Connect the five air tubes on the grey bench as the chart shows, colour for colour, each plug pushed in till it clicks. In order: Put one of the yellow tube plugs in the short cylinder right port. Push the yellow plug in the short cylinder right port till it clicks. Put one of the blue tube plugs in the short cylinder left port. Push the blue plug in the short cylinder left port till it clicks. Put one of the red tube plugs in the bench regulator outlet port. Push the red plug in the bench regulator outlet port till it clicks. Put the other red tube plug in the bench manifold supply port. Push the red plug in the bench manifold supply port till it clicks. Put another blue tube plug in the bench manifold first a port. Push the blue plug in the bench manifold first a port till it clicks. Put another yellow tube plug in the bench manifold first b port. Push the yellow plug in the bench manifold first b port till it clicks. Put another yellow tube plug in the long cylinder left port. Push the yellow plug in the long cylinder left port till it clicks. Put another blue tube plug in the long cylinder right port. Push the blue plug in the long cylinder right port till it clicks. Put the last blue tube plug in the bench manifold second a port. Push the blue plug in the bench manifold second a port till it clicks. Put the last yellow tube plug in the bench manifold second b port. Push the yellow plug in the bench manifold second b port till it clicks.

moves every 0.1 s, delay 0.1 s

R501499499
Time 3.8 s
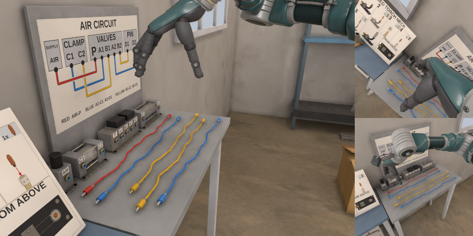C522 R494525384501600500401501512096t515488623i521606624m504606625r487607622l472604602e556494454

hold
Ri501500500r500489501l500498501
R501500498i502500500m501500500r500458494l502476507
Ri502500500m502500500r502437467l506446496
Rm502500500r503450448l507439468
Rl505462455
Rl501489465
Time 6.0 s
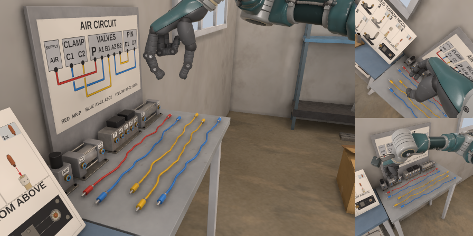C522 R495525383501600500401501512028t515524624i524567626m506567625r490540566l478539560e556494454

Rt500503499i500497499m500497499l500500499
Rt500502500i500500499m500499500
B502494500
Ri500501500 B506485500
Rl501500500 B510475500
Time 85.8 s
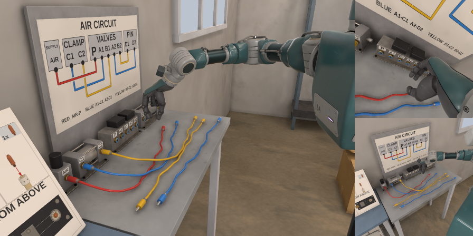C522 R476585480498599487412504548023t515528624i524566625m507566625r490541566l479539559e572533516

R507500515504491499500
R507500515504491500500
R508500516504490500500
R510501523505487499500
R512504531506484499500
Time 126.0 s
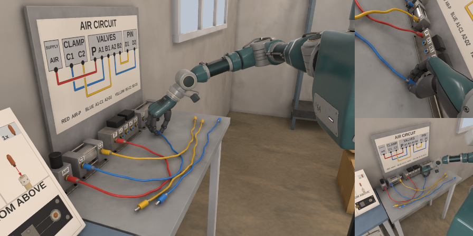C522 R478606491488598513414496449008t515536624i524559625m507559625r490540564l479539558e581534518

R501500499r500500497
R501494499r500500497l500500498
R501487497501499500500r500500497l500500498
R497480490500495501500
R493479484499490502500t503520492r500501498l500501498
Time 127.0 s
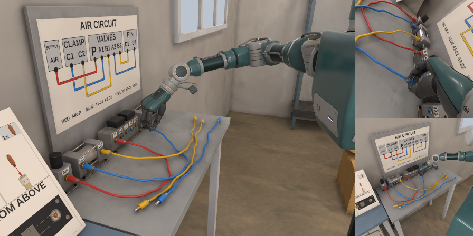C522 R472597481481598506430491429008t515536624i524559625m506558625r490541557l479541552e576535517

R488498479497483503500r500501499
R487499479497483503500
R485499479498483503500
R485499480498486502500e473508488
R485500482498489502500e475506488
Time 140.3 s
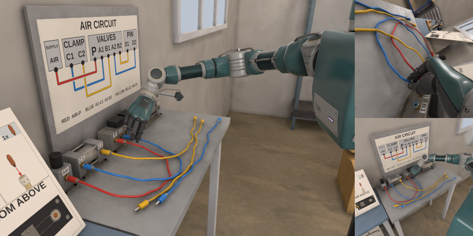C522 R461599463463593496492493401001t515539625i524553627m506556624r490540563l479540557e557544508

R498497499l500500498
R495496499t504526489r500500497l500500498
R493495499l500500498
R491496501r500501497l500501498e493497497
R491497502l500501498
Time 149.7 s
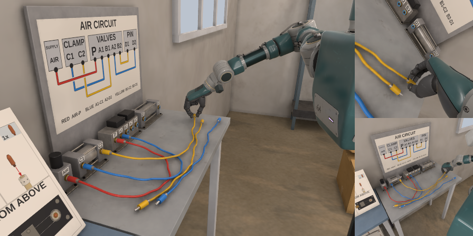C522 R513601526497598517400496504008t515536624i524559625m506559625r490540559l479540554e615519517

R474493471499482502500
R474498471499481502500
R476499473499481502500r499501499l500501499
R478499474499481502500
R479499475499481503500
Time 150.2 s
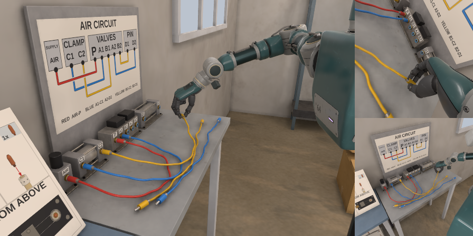C522 R500597512489598514404493472008t515536624i524559625m506559625r490541557l478541552e607524519

R479499475499481503500r500502499
R479499475499481502500
R479498476499481502500
R479498476499481503500e473508500
R479499476499481503500
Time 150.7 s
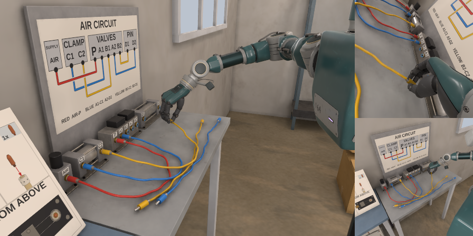C522 R488597499481598507420489441008t515536624i524559625m506559625r490543556l478541551e595530520

R478498476499481503500
R477500474499481502500
R476499474500481502500
R475499473500482502500
R474499473499483502500
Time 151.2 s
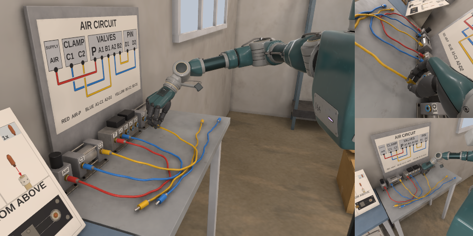C522 R475597486476597498446485417008t515536624i524559625m506559625r490543556l478541551e578535517

R476500475499486502500
R479500479500490501500
R485500484500495501500
R490500488
R495500493
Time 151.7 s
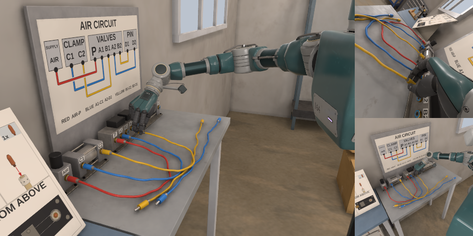C522 R463597474475596491466483408008t515536624i524559625m506559625r490543556l478541551e561541511

hold
hold
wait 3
R502500499
hold
hold
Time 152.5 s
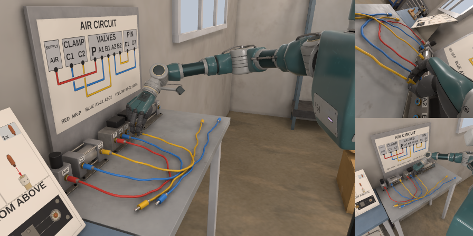C522 R462597472474596491466482408008t515536624i524559625m506559625r490543556l478541551e560541511

hold
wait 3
R497500499
R494500500
R494500500500499500500t504522492i497488496
R497499500
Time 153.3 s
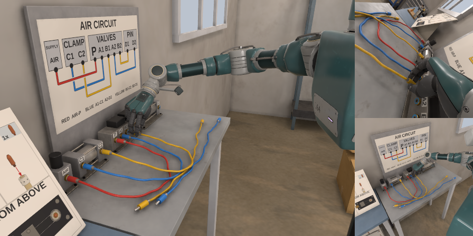C522 R459597473474596491466482408008t515536624i524559625m506559625r490543556l478541551e558542509

R499499499
R500499499
R499499500
R499499500
R499499499
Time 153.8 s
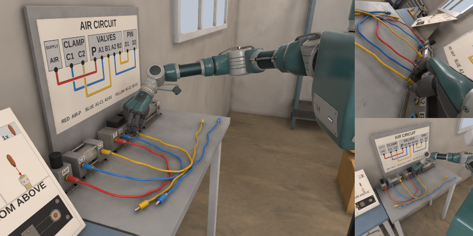C522 R459597473475596491467482407008t516536625i523559626m506558625r490543556l478541551e557542509

R498499500
Rt501522491i498487495
hold
hold
R502500499
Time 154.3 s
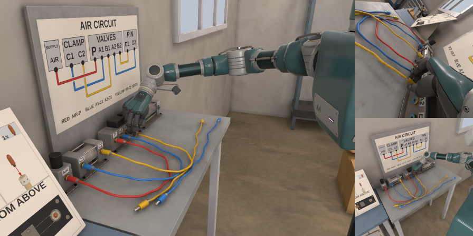C522 R458597473475596491467482407008t517536625i523560626m506557625r490543556l478541551e557542508

R505500498
R505500498
hold
hold
hold
Rt500522491m500491496
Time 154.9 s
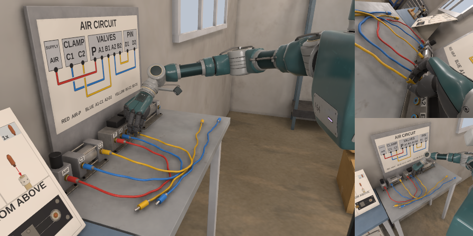C522 R459597473474596491467482407008t516536624i523559626m506557625r490543556l478541551e558542509

hold
hold
hold
hold
hold
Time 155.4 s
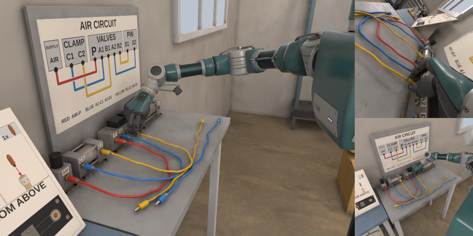C522 R459597473474596491467482407008t515536624i523559626m507558625r490543556l478541551e558542509

hold
hold
hold
R501498498
R500498498
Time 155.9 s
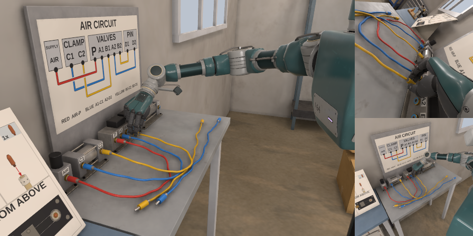C522 R459597473474596491467482407008t515536624i523559626m507558625r490543556l478541551e558542509

hold
R500499499
R499499500
R498499500
R498499499
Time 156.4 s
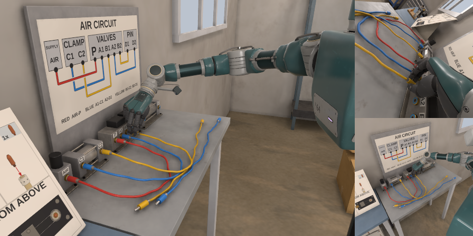C522 R459597473474596491467482407008t515536624i523559626m507558626r490543556l478541551e557542509

R499499499
Rt503517493i499492497m499492496
Rt503512495
Rt500492503i502503502m500501502r500497510l501498509
Rt500496503i501500502m500499502
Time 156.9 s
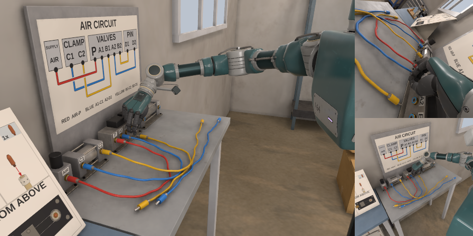C522 R458597473474596491467482407000t515546621i522554624m506553623r490543556l478541551e557542509

Ri501498501m500498502
Rt500501501i500495500m500497500l500500502
R502498499t500502499i500498499m500499499
R506492497501502499500t500498499i500502499m500503499
R510484496502503499500t500492500i500510500m500509500e509487507
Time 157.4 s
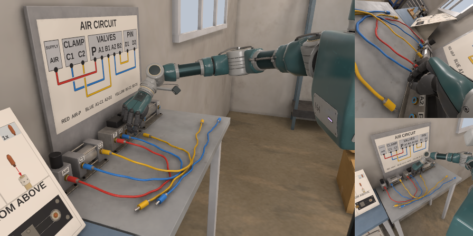C522 R458597473475596491466483408000t515542624i524552625m506552625r490540566l479539560e557542509

R515477499503505498500t500487500i500512500m500512500
R517475507504506497500t500489501i500510501
R513484520505507496500i500505500m500505500
R506495530505508495500
R502508527504507496500m500501500
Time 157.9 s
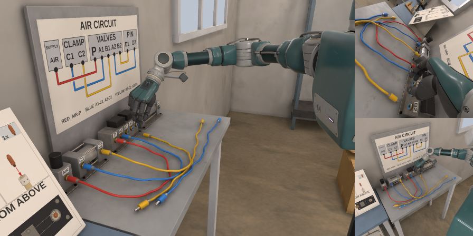C522 R465587479479598500456491411021t515529625i524565625m506565625r490540566l479539560e564535513

R501517518504505497500
R501519508503503498500
R500516501
R501510499501501500500
hold
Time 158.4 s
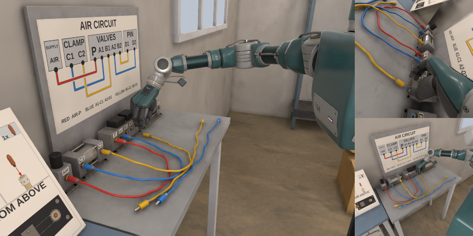C522 R465596486484598506450497414022t515528625i524565625m506565625r490540566l479539560e564536513

hold
hold
hold
R505503497
R509508495500499500500
R509512496
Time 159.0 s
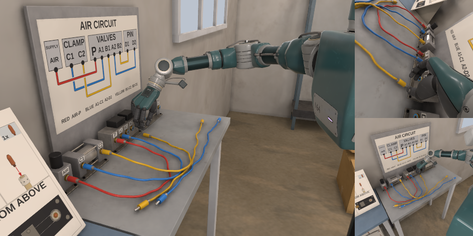C522 R466597486483598507449497414022t515528625i524565625m506565625r490540566l479539560e565537513

R506513497
R503513498
R501512498
R500510498e497502498
R501507498e497500499
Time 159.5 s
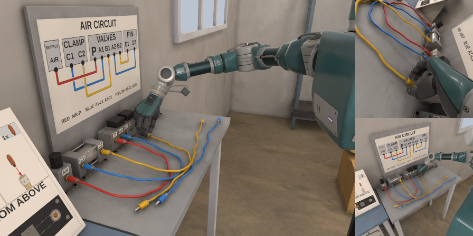C522 R468604485484598506450497414022t515528625i524565625m506565625r490540566l479539560e566539513

R501505499
R501503500
hold
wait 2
R501502500t500504500i500499501m500498501
Rt500506499i500496500m500496500
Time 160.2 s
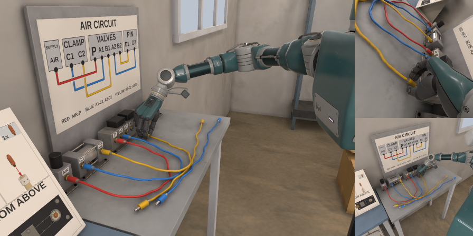C522 R468606485483598506450497414022t515528625i524565625m506565625r490540566l479539560e565539513

Rt500506500m500495500
R502502500t500505500i500494500m500494500
Rm500495500
Rt500499500i500495500m500500499
Rt500505499i499497499m500497499
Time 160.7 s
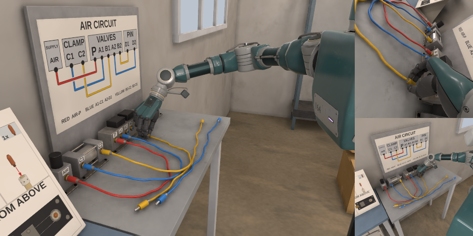C522 R467605485483598506450497414011t515534625i524561626m506560626r490540566l479539560e565539513

Rt501514496i499494498m500494498r500500498l500500498
Rt502522492i498491496m499490496r500500497
Rt503523491i498489496m499489495l501500497
Ri498488496m499488494r500500497
Rr500500497l501501497
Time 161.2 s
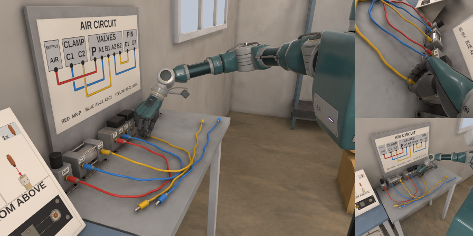C522 R468606485483598506450497414008t515536624i524559625m506559625r490540563l479539558e565539513

R502501499
R502497495r500500497l500500498
R502491489500499500500t503522491i498489496l500500498
R499485483497495503500r500501497l500500498
R497482481494491505500
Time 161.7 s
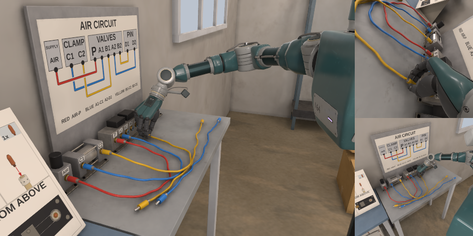C522 R468604483483598506450497413008t515536624i524559626m506558625r490540559l479540554e565538513

R493485481492489506500l500501498
R489489483492489506500
R488493486496493504500r500501499
R490496489
R494498493
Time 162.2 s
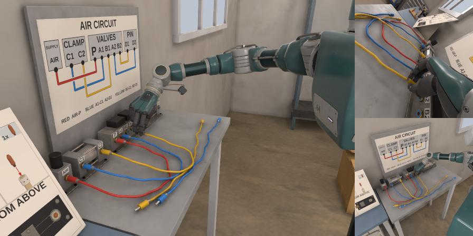C522 R463598474475596492466483407008t515536624i524559626m506558625r490541557l478541552e561541511

R499499497500500500500r499501499l500501499
R501499499
hold
hold
hold
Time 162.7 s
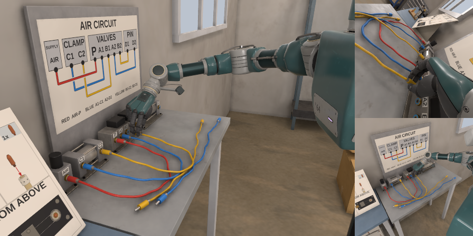C522 R461597472475596491466483407008t515536624i524559626m506558625r490542556l478542551e560541510

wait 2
R498500498
R495500498
R495500499
R497499500
R499499500
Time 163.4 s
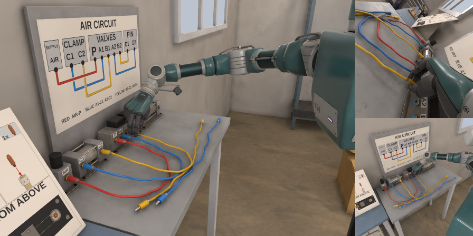C522 R459598472475596491466483407008t515536624i524559626m506558625r490542556l478542551e558542509

hold
R499499499
R499499500
R498499500
hold
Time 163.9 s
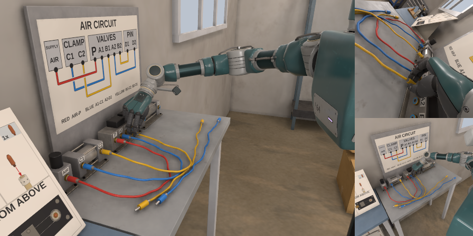C522 R458598473475596491466483407008t515536624i524559626m506558625r490542556l478542551e557542509

hold
R500499499
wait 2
R499499500
R498498501
R497498501
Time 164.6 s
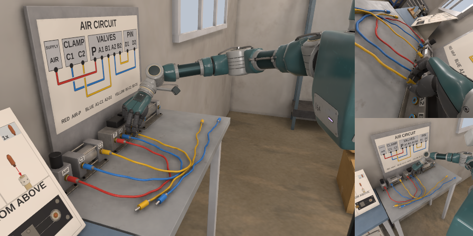C522 R458597473475596491467483407008t516536624i524559626m506558625r490542556l478542551e556542508

R497499501t501517494i498491497m500491496r500501500
Rt500506498i499497499m500497499r500501500
Rt499499500i500501500m500501500r500499500
Rt499499500i500501500m499501500r500499500
Rt499498500i500502500m500502500
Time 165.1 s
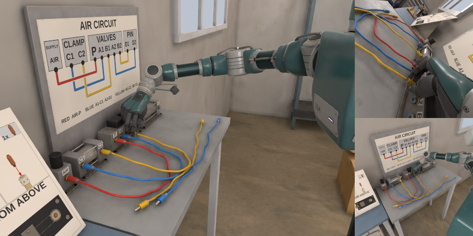C522 R457597473475596491466483407011t516534625i524561626m507559625r490542556l478542551e555542508

Rt500498500i500502500m500502500
Rt500495500i500505500m500506500r500500501l500499501
Ri500503500m500504500r500498503l501497503
Rr500499506l500499504
Rt499499500r500499504l500499503
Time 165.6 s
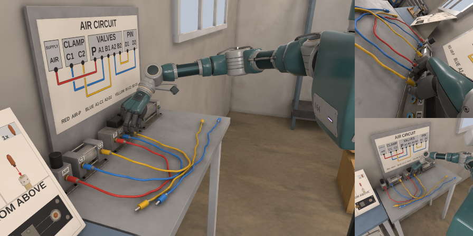C522 R457597473474596491466483407020t516529625i524565626m506565625r490541558l478540553e555542508

R503499498500499501500r500500503l501500505
R510500496503494503500r500500502
R516502494507488506500r500500502l501500504e509497505
R515503495507487507500r500500502l500500502e506498504
R510502496505489506500r500500502
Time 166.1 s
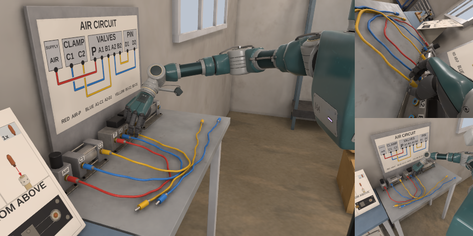C522 R461598472469595494478487403021t515529625i524565626m506565625r490540563l479539559e558542509

R507503497505491505500r500500502
R506503497505491504500r500500502
hold
R502499498501498501500
hold
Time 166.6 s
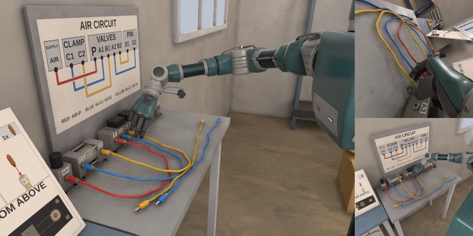C522 R463599472463593496492493401021t515529625i524565626m506565625r490540566l479539559e560542510

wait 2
R502500499t500504500i500496500m500497500
Rt500506500i500493500m500495500
Rt500506500m500495500
Rt500506500i500493500m500495500
Rt500505500i500493499m500495500
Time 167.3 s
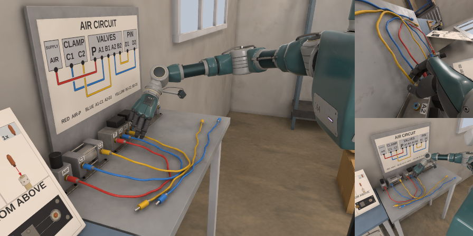C522 R463599471463593496493493401011t515534625i524560626m506560625r490540566l479539559e560542510

Rt500505500i499492499m500495500
Rt500506500i499492499m500495500
Rt500508499m500499499
R500499499i499495499m500498499
R498497499t501516495i497491497m499493497r500500499l500500499
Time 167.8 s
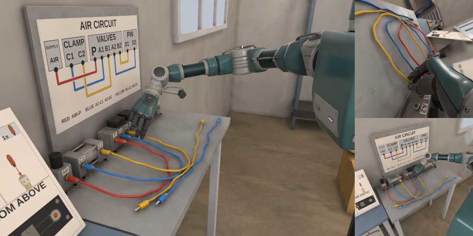C522 R464599471463593496493493401004t515536626i525554627m507556626r490540566l479539559e560542510

R496495499t502524491i496487495m499489495r500500497l500500497
R494495500t503529488i496484494m499486494l501500497
R492496501r500500497
R491498502i495485494r500500497l501501498
R492498503t501529488i493486494m497486493l500500498
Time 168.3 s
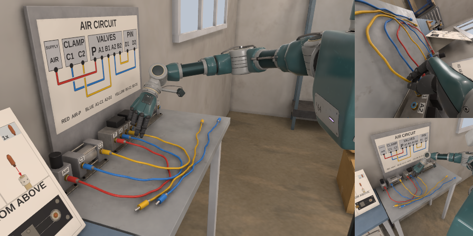C522 R462598472464593496493493400001t517538626i527552626m508555626r490540563l479539556e558542510

Rr500500497l500500498
R493497502i495485494m498485493l500500498
Rt503529488i496484494r500501497l500501498
Rl500501498
Rr500501498l500501498
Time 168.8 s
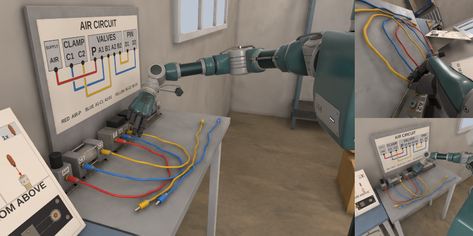C522 R461598472464593496493493400001t516538626i523553626m506556626r490541558l479540553e557542509

Rr500501498
Rl500501499
R499499500r499501499
R502500498r499502499
R504500498
R505500498
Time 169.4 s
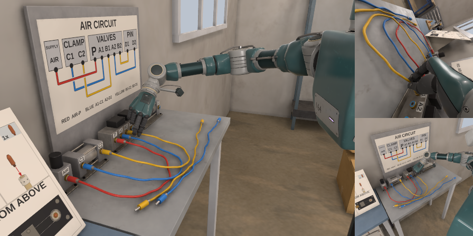C522 R462598472463593496493493400000t515538626i522552626m506555627r490542556l478542551e558542509

hold
R503500498t502525490i499487495m500488494
R501500498t501517493i500493497m500493495r500499502l500499501
R500500499t500502497i501504499m500502498r500499503l501499503
Rt499493498i501512500m500509499r500498508l501498507
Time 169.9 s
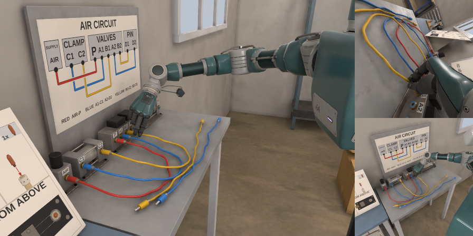C522 R462598472463593496493493401001t516538626i523552626m506555626r490543556l478542551e559542510

R502498499t499491499i501514500m500511500r500499505l501499504
R506490499t499491499i500512498
R511481500500501500500t500498500i500502499m500501500r500500502l500500502
R519475503499506499500t500499500i500500499m500501500
R525475508499512498500i500499501r500500502e529484514
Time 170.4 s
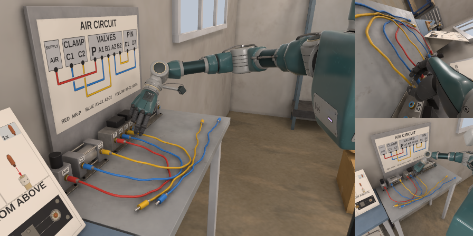C522 R464594472463593496492493401022t515529624i524566625m506565625r490541563l479540557e561540511

R527480513498516498500m500501500r500500502l500500501e535483514
R527487516497518497500
R524493518497518497500r500499501
R523497518498518496500l501499501
R522498517498519496500
